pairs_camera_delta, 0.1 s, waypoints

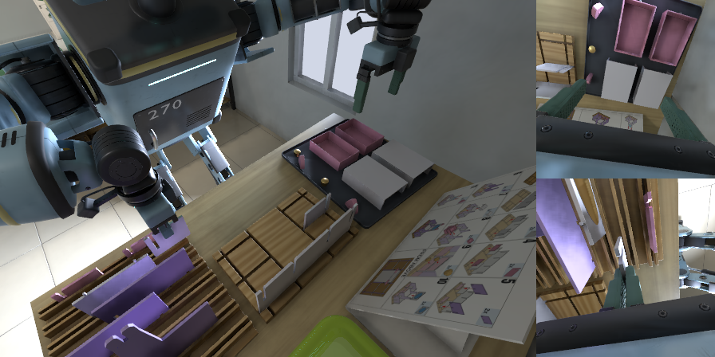R -211 106 548, 3 68 73, -66 -53 52, 4. L 243 -182 596, 4 68 73, 81 -45 38, 110. Base. Camera 1322, -4 -68 -73

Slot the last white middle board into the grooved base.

R: position x=+14 y=-5 z=+4 rotation rx=-0.2 ry=+0.3 rz=-0.3 grip=-4 | L: position x=+0 y=+0 z=+0 rotation rx=+0.0 ry=-0.2 rz=-0.4 | base forward=+0 left=+0 turn_left=+0.0
